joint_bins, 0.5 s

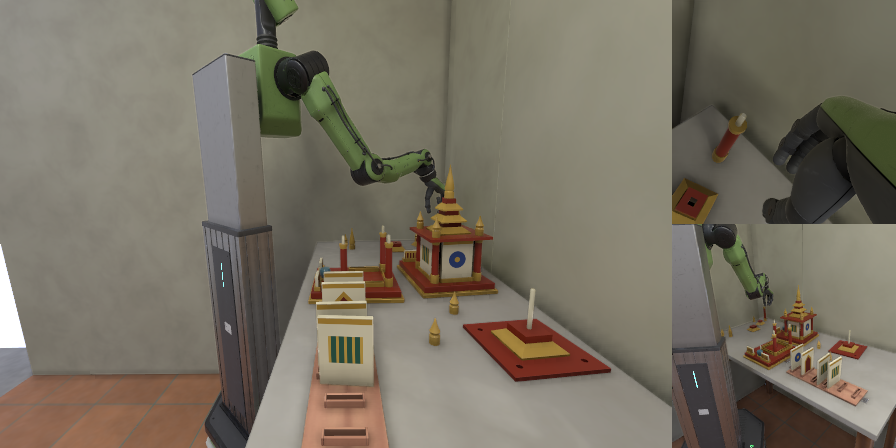R joints 25 14 76 -75 29, 599 -303 161, -9 8 -99, 85 -52 -12, 34, tips 15 23 124, 24 71 126, 6 72 125, -10 40 66. Torso joints 857. Base. Camera -536 -907 354, 68 71 -19, 72 -69 -3

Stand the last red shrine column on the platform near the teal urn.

159 115 76 176 79 90 128 128 128 128 128 128 128 128 128 128 128 128 128 128 128 128
